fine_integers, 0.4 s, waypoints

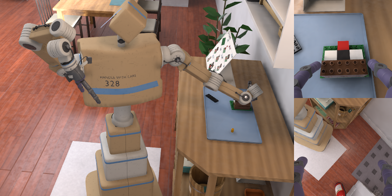R 370 -193 1287, 2 40 -92, 91 36 18, 126, tips 0 -74 146, 0 74 147. L -15 777 863, -67 19 -72, 28 96 -1, 86, tips 0 54 146, 0 -49 146. Base. Camera 1528 -253 2058, -80 21 -57, 24 97 2
36998,-19349,128664,-15858,-24174,-5232,12610,0,-7439,14612,0,7364,14674,-1547,77733,86282,-3376,-23572,-1240,8643,0,5439,14577,0,-4864,14627,0,0,0

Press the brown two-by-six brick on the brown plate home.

36947,-19392,128671,-15852,-24172,-5195,12610,0,-7436,14613,0,7361,14675,-1547,77733,86482,-3374,-23619,-1270,7233,0,4800,14576,0,-4007,14625,46,55,7
